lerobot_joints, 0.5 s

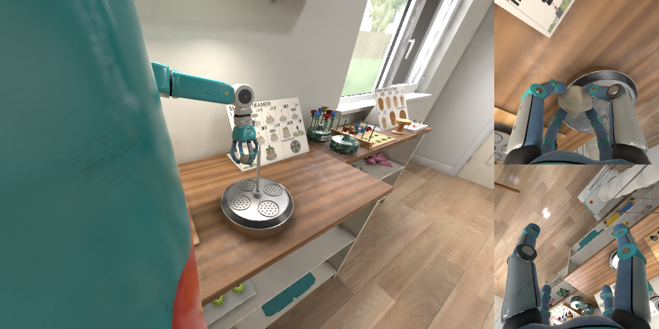R joints 92 33 -49 93 98 -115 -8, 412 -74 505, 0 0 -100, 0 100 0, 126, tips 0 -73 123, 72 0 123, 0 72 123, -72 0 123. L joints 12 68 -23 85 -105 75 1, 380 533 127, 3 -11 -99, 100 -8 4, 43, tips 0 27 123, 29 0 123, 0 -30 123, -29 0 123. Torso joints 612. Base. Head 60 32. Camera 121 78 428, 42 74 -53, 87 -50 0
{"right_j1.pos": 91.8, "right_j2.pos": 32.6, "right_j3.pos": -48.6, "right_j4.pos": 93.0, "right_j5.pos": 98.2, "right_j6.pos": -114.7, "right_j7.pos": -8.1, "right_grip.pos": 100, "right_thumb_x.pos": 0.0, "right_thumb_y.pos": -72.6, "right_thumb_z.pos": 123.2, "right_index_x.pos": 72.4, "right_index_y.pos": 0.0, "right_index_z.pos": 123.3, "right_middle_x.pos": 0.0, "right_middle_y.pos": 72.4, "right_middle_z.pos": 123.3, "right_ring_x.pos": -72.4, "right_ring_y.pos": 0.0, "right_ring_z.pos": 123.3, "left_j1.pos": 11.7, "left_j2.pos": 67.8, "left_j3.pos": -23.2, "left_j4.pos": 85.0, "left_j5.pos": -104.8, "left_j6.pos": 75.3, "left_j7.pos": 1.0, "left_grip.pos": 34, "left_thumb_x.pos": 0.0, "left_thumb_y.pos": 26.5, "left_thumb_z.pos": 123.3, "left_index_x.pos": 29.3, "left_index_y.pos": 0.0, "left_index_z.pos": 123.2, "left_middle_x.pos": 0.0, "left_middle_y.pos": -30.3, "left_middle_z.pos": 122.6, "left_ring_x.pos": -28.5, "left_ring_y.pos": 0.0, "left_ring_z.pos": 122.8, "t1.pos": 611.7, "forward.pos": 0.0, "left.pos": 0.0, "turn_left.pos": 0.0, "pan.pos": 60.0, "tilt.pos": 31.9}

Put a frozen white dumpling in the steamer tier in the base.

{"right_j1.pos": 91.9, "right_j2.pos": 32.6, "right_j3.pos": -48.6, "right_j4.pos": 92.9, "right_j5.pos": 98.3, "right_j6.pos": -114.7, "right_j7.pos": -8.2, "right_grip.pos": 100, "right_thumb_x.pos": 0.0, "right_thumb_y.pos": -72.5, "right_thumb_z.pos": 123.2, "right_index_x.pos": 72.3, "right_index_y.pos": 0.0, "right_index_z.pos": 123.3, "right_middle_x.pos": 0.0, "right_middle_y.pos": 72.3, "right_middle_z.pos": 123.3, "right_ring_x.pos": -72.3, "right_ring_y.pos": 0.0, "right_ring_z.pos": 123.3, "left_j1.pos": 18.7, "left_j2.pos": 63.3, "left_j3.pos": -26.3, "left_j4.pos": 82.6, "left_j5.pos": -105.4, "left_j6.pos": 77.7, "left_j7.pos": -17.3, "left_grip.pos": 23, "left_thumb_x.pos": 0.0, "left_thumb_y.pos": 24.2, "left_thumb_z.pos": 122.6, "left_index_x.pos": 26.6, "left_index_y.pos": -1.0, "left_index_z.pos": 122.2, "left_middle_x.pos": -2.0, "left_middle_y.pos": -27.4, "left_middle_z.pos": 121.9, "left_ring_x.pos": -26.1, "left_ring_y.pos": 0.0, "left_ring_z.pos": 122.2, "t1.pos": 611.3, "forward.pos": 0.0, "left.pos": 0.0, "turn_left.pos": 0.0, "pan.pos": 59.9, "tilt.pos": 31.9}
